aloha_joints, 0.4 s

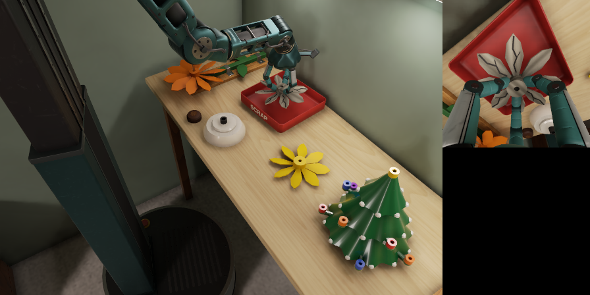R joints -20 19 63 22 -48 144, 503 190 83, 0 0 -100, -69 -72 0, 27, tips 0 -21 151, 19 11 151, -19 11 151. Torso joints 840. Base. Camera 138 -679 805, 11 67 -73, 97 -23 -6
[-0.356, 0.333, 1.104, 0.388, -0.831, 2.519, 0.18, 0.000, -0.021, 0.151, 0.019, 0.011, 0.151, -0.019, 0.011, 0.151, 0.840, 0.000, 0.000, 0.000]

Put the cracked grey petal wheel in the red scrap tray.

[-0.360, 0.392, 0.841, 0.480, -0.640, 2.394, 0.08, 0.000, 0.006, 0.135, -0.020, -0.010, 0.120, 0.019, -0.007, 0.122, 0.840, 0.000, 0.000, 0.000]
